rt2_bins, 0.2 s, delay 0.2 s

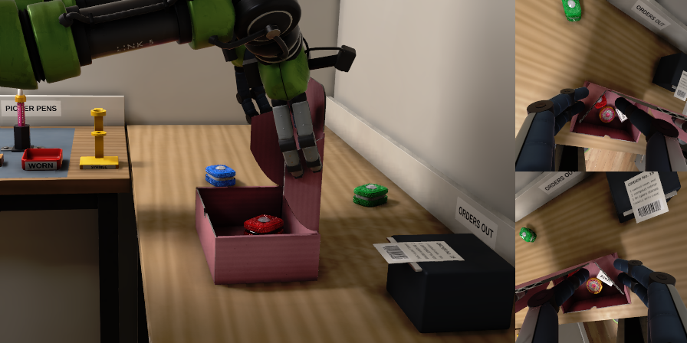R 517 -82 168, 31 16 -94, -23 -95 -24, 37, tips 0 -26 146, 12 26 146, -12 31 147. L 516 101 169, 32 -15 -93, 25 -94 24, 40, tips 0 29 145, 12 -26 146, -12 -31 147. Base. Camera 275 -1004 410, 19 94 -27, 98 -18 4

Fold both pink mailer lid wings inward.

0 126 129 128 135 127 152 202 128 130 128 128 127 128 128 128 128 126 127 129 120 128 104 192 128 126 128 128 130 128 128 127 128 128 128 128
